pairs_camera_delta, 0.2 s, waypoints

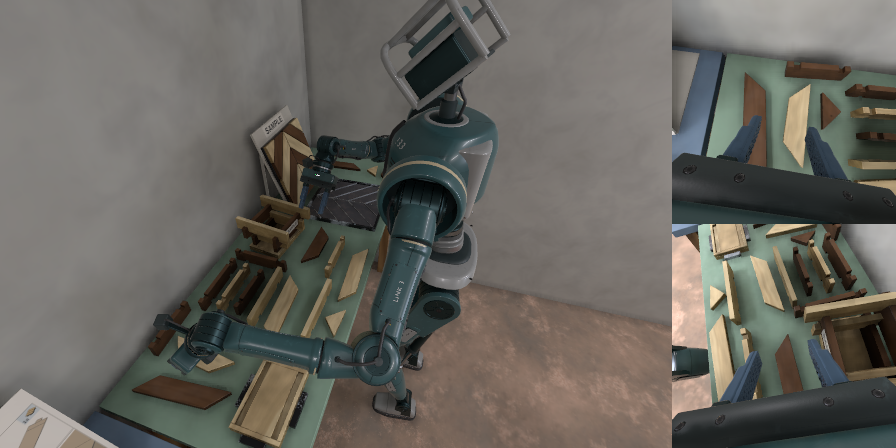R -81 -53 1083, -27 96 7, -92 -28 28, 60. L -339 292 756, -53 44 72, 44 -58 69, 57. Base. Camera 837, -2 -77 -64

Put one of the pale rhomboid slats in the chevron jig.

R: position x=+17 y=+49 z=-21 rotation rx=+1.1 ry=-0.4 rz=-1.8 | L: position x=-12 y=+46 z=+2 rotation rx=-1.3 ry=-4.4 rz=-8.0 | base forward=+0 left=+0 turn_left=+0.0
